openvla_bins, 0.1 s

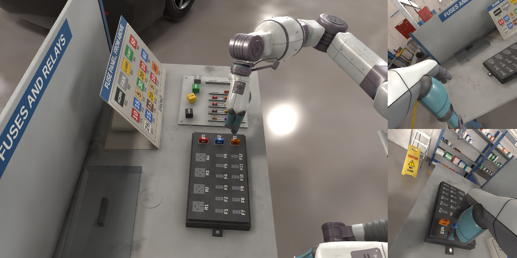R 137 -12 1050, -4 70 72, -31 67 -67, 6, tips 22 39 153, 24 77 155, 9 54 93. L 236 272 578, -1 63 77, 100 4 -1, 119, tips 22 14 152, 30 -130 154, 6 -130 154. Camera 905, 1 -63 -77

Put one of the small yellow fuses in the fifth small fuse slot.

126 119 136 128 131 132 13 128 128 128 128 128 128 128 128 128 128 128 128 128 128 128 255 128 128 128 128 128 128 128 128 128
